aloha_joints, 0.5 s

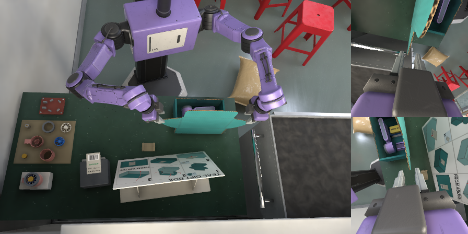R joints 90 45 123 94 -34 -123 24, 518 -151 240, 13 42 -90, 96 -29 0, 30. L joints 118 20 77 43 -19 -136 -31, 625 214 245, 0 0 -100, -96 27 0, 30. Torso joints 608. Base. Camera 846 -299 1214, -30 20 -93, 30 95 11
[2.052, 0.343, 1.347, 0.756, -0.324, -2.371, -0.539, 0.32, 1.577, 0.784, 2.155, 1.647, -0.594, -2.152, 0.412, 0.32, 0.608, 0.000, 0.000, 0.000]

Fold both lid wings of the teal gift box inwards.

[2.006, 0.414, 1.349, 0.896, -0.440, -2.232, -0.589, 0.32, 1.499, 0.774, 2.149, 1.691, -0.704, -2.062, 0.371, 0.32, 0.608, 0.000, 0.000, 0.000]
